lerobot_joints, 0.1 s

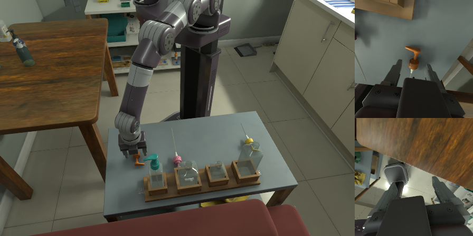R joints 38 16 11 110 0 44 -38, 345 -406 369, 0 0 -100, 0 -100 0, 94. L joints 16 86 4 55 9 43 33, 523 291 40, -9 -14 -99, 83 -56 0, 62. Torso joints 824. Camera 765 790 789, -48 -51 -72, -73 68 0
{"right_j1.pos": 37.5, "right_j2.pos": 15.6, "right_j3.pos": 11.2, "right_j4.pos": 109.7, "right_j5.pos": 0.0, "right_j6.pos": 43.5, "right_j7.pos": -37.6, "right_grip.pos": 100, "left_j1.pos": 15.6, "left_j2.pos": 85.8, "left_j3.pos": 4.4, "left_j4.pos": 54.9, "left_j5.pos": 9.5, "left_j6.pos": 42.6, "left_j7.pos": 33.2, "left_grip.pos": 65, "t1.pos": 823.9}

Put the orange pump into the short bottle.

{"right_j1.pos": 37.6, "right_j2.pos": 15.6, "right_j3.pos": 11.2, "right_j4.pos": 109.7, "right_j5.pos": 0.0, "right_j6.pos": 43.5, "right_j7.pos": -37.6, "right_grip.pos": 100, "left_j1.pos": 15.4, "left_j2.pos": 89.7, "left_j3.pos": 4.1, "left_j4.pos": 51.7, "left_j5.pos": 9.9, "left_j6.pos": 42.1, "left_j7.pos": 32.9, "left_grip.pos": 65, "t1.pos": 824.0}
